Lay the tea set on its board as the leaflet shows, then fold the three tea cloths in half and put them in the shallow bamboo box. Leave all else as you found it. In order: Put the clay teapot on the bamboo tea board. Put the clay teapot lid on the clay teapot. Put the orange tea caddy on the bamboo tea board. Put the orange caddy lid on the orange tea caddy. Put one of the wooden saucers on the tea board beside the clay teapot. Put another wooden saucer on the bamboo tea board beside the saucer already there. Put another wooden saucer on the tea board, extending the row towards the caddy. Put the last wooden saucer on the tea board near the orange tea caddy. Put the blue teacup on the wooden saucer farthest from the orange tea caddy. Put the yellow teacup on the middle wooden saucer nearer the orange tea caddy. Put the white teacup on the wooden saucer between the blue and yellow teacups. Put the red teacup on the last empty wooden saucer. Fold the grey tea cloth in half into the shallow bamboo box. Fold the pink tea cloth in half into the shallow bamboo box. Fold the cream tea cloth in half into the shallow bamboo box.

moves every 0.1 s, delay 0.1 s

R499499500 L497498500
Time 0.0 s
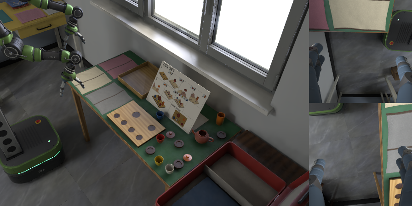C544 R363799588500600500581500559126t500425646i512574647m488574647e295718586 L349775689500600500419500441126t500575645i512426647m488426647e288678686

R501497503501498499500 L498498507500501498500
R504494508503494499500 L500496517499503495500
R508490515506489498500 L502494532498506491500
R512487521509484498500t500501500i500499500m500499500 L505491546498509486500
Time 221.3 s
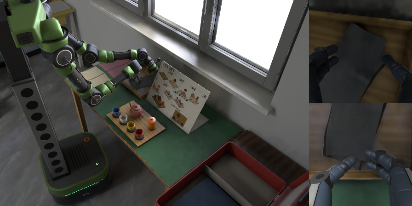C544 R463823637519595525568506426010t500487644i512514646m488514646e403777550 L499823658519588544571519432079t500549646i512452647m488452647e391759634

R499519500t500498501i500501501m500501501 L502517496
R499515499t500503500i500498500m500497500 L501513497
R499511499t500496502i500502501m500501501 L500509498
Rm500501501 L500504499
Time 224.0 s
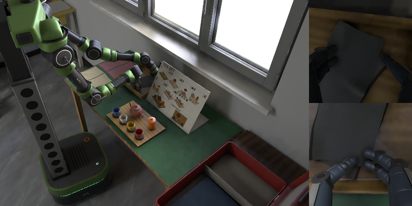C544 R464831637519595525567506426012t500485645i512514647m488513646e403777550 L503830660520588543571518432079t500549645i512452647m488452647e397753636

L505501507
R499501500 L505501507
L504501507
L503501506
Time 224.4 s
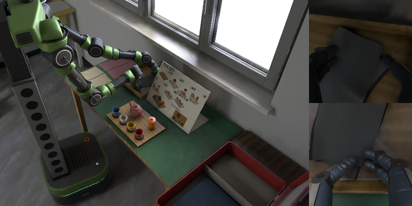C544 R463831637519595525567506426012t500485645i512514647m488513646e403777550 L505830662520588543571518432080t500549645i512452647m488452647e401749637

R499502499 L502501505
hold
Rm500504502
hold
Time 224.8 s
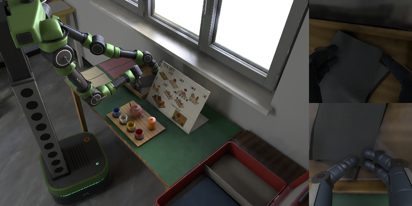C544 R464831637519595525567506426012t500485645i512514647m488513646e403777550 L506830663520588543571518432080t500549645i512452647m488452647e403746638

hold
R499500500 L497499500
R499499500 L496496499
R499497499 L495492498
R499496499m500504501 L494489496501500501500t500499500
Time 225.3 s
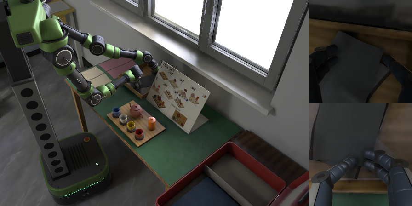C544 R464831637519595525567506426012t500485645i512514647m488514647e402777550 L505830663519588543571518432080t500550645i512452647m488452647e401748638

R499496498500501500500 L492490493
R499496498m500501500 L489493491
R499498498m500498499 L487498490
R499499498m500497499 L488500490
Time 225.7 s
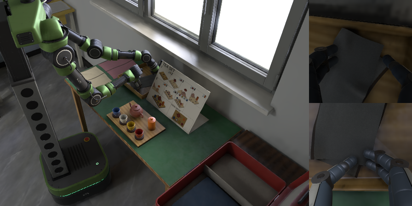C544 R463830637519595525567506426014t500485645i512514647m488517648e402777550 L503827661519588544571519432080t500549645i512452647m488452647e398752636

R500502498 L490503491
R500503498 L492507493
L495507496
R499502499 L497506498
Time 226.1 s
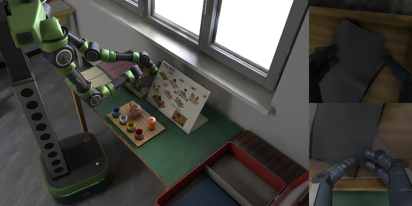C544 R464831636519595525567506426012t500485645i512514647m488514647e402777549 L500829658519588544571519432080t500549645i512452647m488452647e394757635

R499501500
L499501500
hold
hold
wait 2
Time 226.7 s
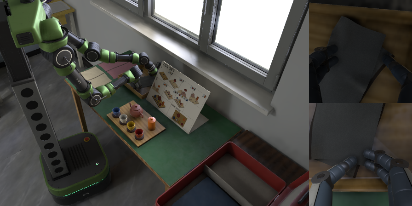C544 R464831636519595525567506426012t500485645i512514647m488514646e402777549 L500830658519588544571519432079t500549645i512452647m488452647e394756635

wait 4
Rm500500499
hold
hold
hold
Rm500500501
hold
hold
Lt500500501
R499500500 L499501500
L499502500
Rm500501500
Lt500501500
hold
L499502501
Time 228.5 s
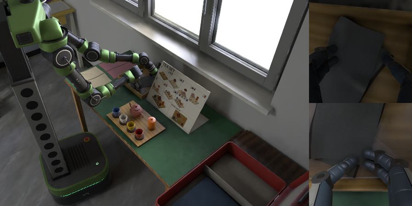C544 R463831636519595525567506426012t500485645i512514647m488514646e402777549 L500830658519588544571518432079t500548646i512452647m488452647e394756635

L500502503
L500503505t500502500
L501502506
L501502506
R500500500 L502502506t500501500
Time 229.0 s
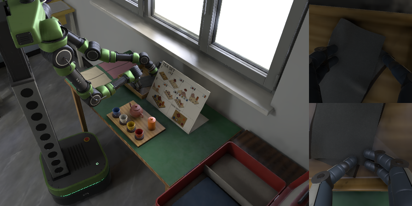C544 R463831636519595525567506426012t500485645i512514647m488514646e402777550 L501830659520588543571518432080t500549646i512452647m488452647e395755635

Rm500501501 L502502507
L502502507
L502502507
L501502507
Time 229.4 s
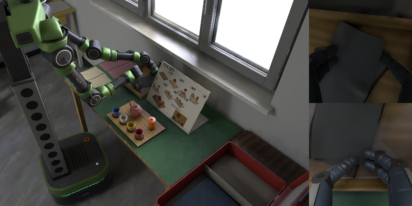C544 R463831636519595525567506426012t500485645i512514647m488514647e402777550 L502830661520588543571518432080t500550645i512452647m488452647e396754636

L502502507
L501502507t500499500
L501502507
L501502507
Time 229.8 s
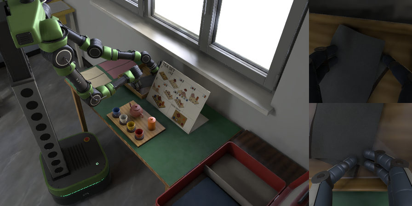C544 R464831636519595525567506426012t500485645i512514647m488513647e402777550 L503830663520588543571518432080t500550645i512452647m488452647e398751637

Rm500502501 L501502507
L502502507t500499500
L501501506
hold
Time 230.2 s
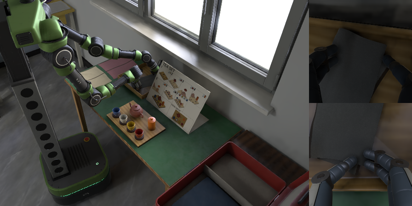C544 R463831636519595525567506426012t500485645i512514647m488514647e402777550 L504830665520588543571518432080t500549645i512452647m488452647e400749638

Lt500499501
hold
Rm500503500
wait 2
R499495499m500502501 L497497500
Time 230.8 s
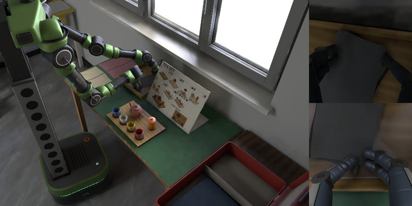C544 R464831636519595525567506426012t500485645i512514647m488514646e402777550 L504830665520588543571518432080t500549645i512452647m488452647e401748639

R498489499 L496491500
R497481499m500501501 L495483499
R494475499t500497500i500503500m500502500 L494474498
R490470501m500501499 L490469498499499501500t500496500i500503500m500503500
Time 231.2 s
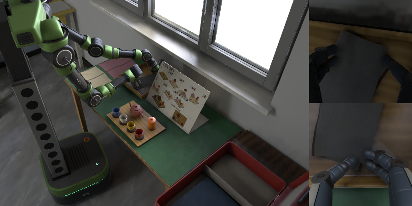C544 R463827636519595525567506426014t500484646i512515647m488516647e401778549 L503826665519588544571519432079t500549646i512452647m488452647e397752638

R485468504499501501500t500496500i500504500m500502499 L485466500498499501500t500498500
R481468507498502502500t500495500i500505500m500504500 L481466502496499502500t500495500i500504500m500504500
R478469510497502503500 L477468503495499502500t500498500
R476470511497502503500t500494500i500506500m500506500 L476469504495499502500t500496500i500503500m500503500
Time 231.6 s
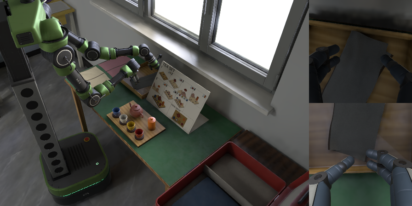C544 R458816637518596523566506425024t500479646i512520647m488520647e400778550 L498816665517590541571517432071t500544646i512456647m488456647e391758638

R477471511498502502500t500497500i500504500m500504500 L476470504495499502500t500500499i500500499m500500499
R481476509498502502500t500496500i500504500m500505500 L481476502496499502500i500501500m500501500
R487483506m500503500 L486483501t500501500
R492490503
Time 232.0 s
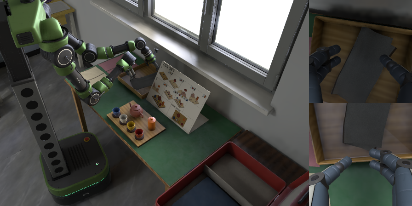C544 R451808641516597520564505423033t500474646i512524647m488525647e399777552 L492807666515592536572515432070t500544645i512457647m488457647e386762639

Ri500501500
L499498500
hold
hold
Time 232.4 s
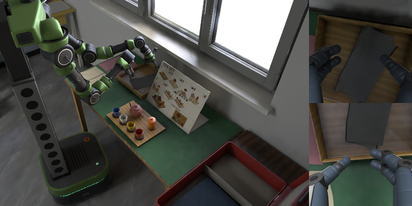C544 R450807641516597520564506423035t500473646i512525647m488525647e399777552 L491807666515592536572515432070t500544646i512457647m488457647e386762639

hold
R493501507499501500500t500499500i500501500m500501500 L491500508499500500500t500499500
R485502516499501501500t500497500i500503500m500503500 L482501517497499501500t500497500i500503500m500503500
R475502527498502502500 L470503531495499502500t500496500
R468503535497503503500t500497500i500503500m500503500 L462504540494499502500i500503500m500503500
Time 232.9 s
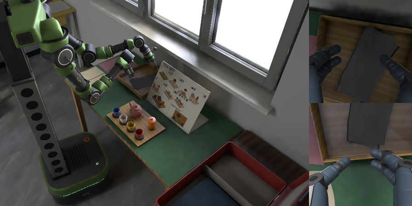C544 R448808644515597519563505422038t500472646i512527647m488527647e399777554 L488807669514593535572515432067t500543646i512458647m488458647e383764641

R463503540497503503500 L457504546493499503500t500496500i500503500m500503500
R461504542497503503500t500497500i500503500m500503500 L455504547493498503500t500490499i500507499m500507499
R461503541497503503500 L455504547493498503500t500498500i500502500m500502500
R461503541497504503500t500497500i500504500m500503500 L455504547493498503500t500493499i500506499m500506499
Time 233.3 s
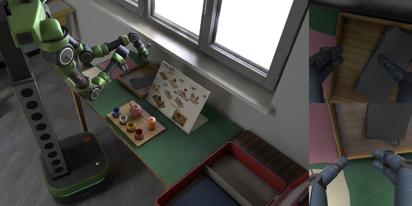C544 R436809656513598515560504420044t500469646i512530647m488530647e398774562 L474808684511595528572511432054t500535645i512464646m488464646e376768647

R462503540497504504500 L455505547493499503500t500501500i500501500m500501500
R463504540497503504500t500497500i500503500m500503500 L457505546493499503500t500500501
R466508539497503504500 L460509544493499503500t500502501i500500501m500500501
R468512538497503503500 L464513541493498503500
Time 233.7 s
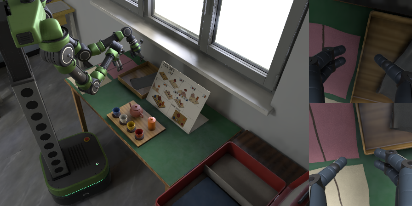C544 R424811670509599510557503418050t500466646i512533647m488533647e396770572 L460810699508598520573508432052t500535646i512465646m488465646e370769654

R472517535497504504500 L470518537493498503500i500501500m500501500
R476521533497504504500 L476521534492498503500
R480524531497504504500 L480523531492498503500
R481525530497503504500 L482525529492499504500
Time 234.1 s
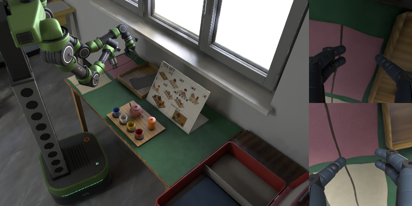C544 R414817682505600505553502415052t500465646i512534647m488534647e396764582 L450817711505599511574504433052t500535646i512466647m488466647e369766661

R482525529497503503500 L483525528493499503500
R483524527497503503500 L484524525493499503500
R487519521498503503500 L487518520494498502500
R491513514499502502500 L491512514
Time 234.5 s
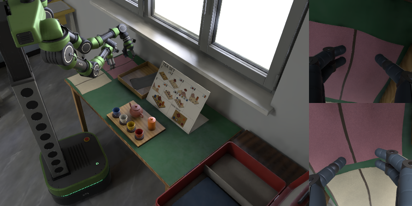C544 R409825691502600501550500413052t500465646i512534647m488534647e396754594 L444825720501600502575501434052t500535646i512466646m488466646e370762669

R495506506 L495506507
R498502501500501500500
hold
hold
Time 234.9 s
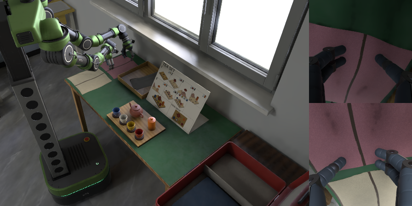C544 R407828694500600500548500413052t500465646i512534647m488534647e396751597 L442828723500600500576500435052t500535646i512466646m488466646e371760671

hold
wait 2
R500498498 L500499498
L501499498
hold
